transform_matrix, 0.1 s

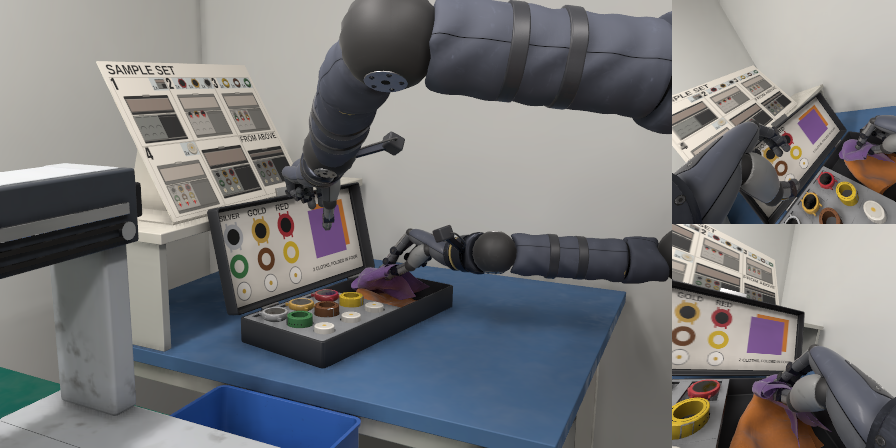R 707 -18 80, 68 28 -68, 72 -40 57, 0, tips 15 38 126, 23 53 126, 6 51 127, -10 43 56, -22 42 51. L 688 176 221, 33 -37 -87, -81 36 -46, 41, tips 14 -19 125, 24 -75 125, 7 -75 125, -10 -40 66, -21 -39 59. Base. Camera -129 960 432, 69 -69 -20, -71 -71 0
right matrix: 0.112 0.724 0.681 0.707 0.876 -0.395 0.276 -0.018 0.469 0.566 -0.679 0.080; gripper: 0.000; thumb: 0.015 0.038 0.126; index: 0.023 0.053 0.126; middle: 0.006 0.051 0.127; ring: -0.010 0.043 0.056; little: -0.022 0.042 0.051
left matrix: -0.479 -0.812 0.333 0.688 -0.860 0.357 -0.366 0.176 0.178 -0.462 -0.869 0.221; gripper: 0.041; thumb: 0.014 -0.019 0.125; index: 0.024 -0.075 0.125; middle: 0.007 -0.075 0.125; ring: -0.010 -0.040 0.066; little: -0.021 -0.039 0.059
base: 0.000 0.000 0.000

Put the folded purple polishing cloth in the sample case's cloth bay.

right matrix: 0.084 0.726 0.682 0.699 0.906 -0.340 0.251 -0.011 0.415 0.597 -0.687 0.073; thumb: 0.017 0.061 0.118; index: 0.021 0.042 0.122; middle: 0.005 0.039 0.121; ring: -0.011 0.043 0.056; little: -0.021 0.041 0.051
left matrix: -0.479 -0.812 0.334 0.688 -0.860 0.357 -0.365 0.176 0.178 -0.462 -0.869 0.221; thumb: 0.015 -0.020 0.125
